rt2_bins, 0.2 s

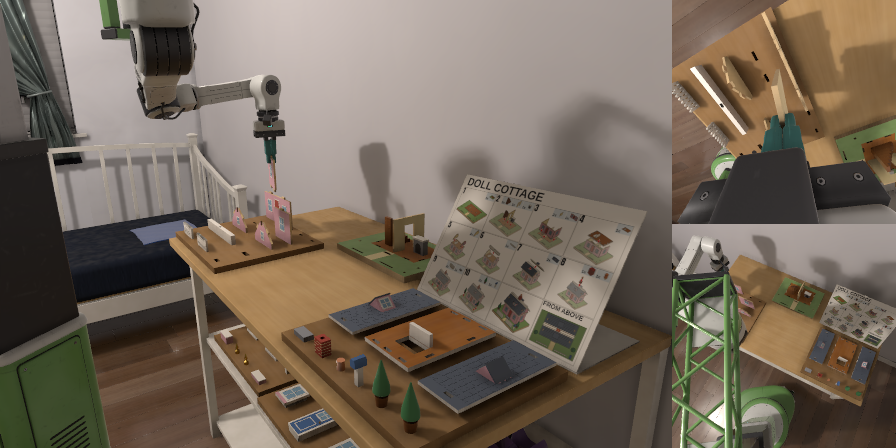R 853 104 1047, 0 0 -100, 68 -74 0, 5. Base. Camera -511 -815 1314, 85 43 -29, 44 -90 -3

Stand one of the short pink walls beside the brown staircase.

0 129 94 123 127 128 101 255 128 128 128
